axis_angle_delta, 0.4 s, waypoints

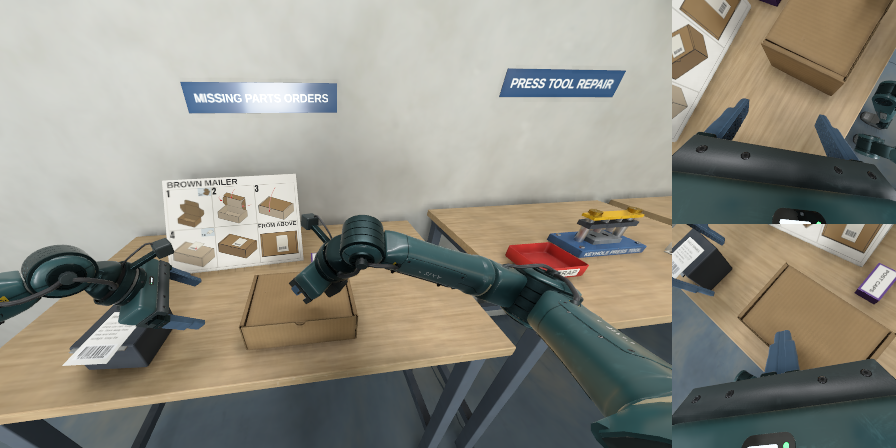R 468 -28 150, 45 46 -77, 70 -71 -1, 0. L 514 189 118, 35 -49 -80, -93 -22 -28, 93. Base. Camera 118 -21 490, 85 -21 -48, -24 -97 0

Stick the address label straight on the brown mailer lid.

right position: 0.0 -0.1 0.0; gripper: 0.0
left position: 0.0 0.0 0.0
base: 0.2 -4.1 7.8
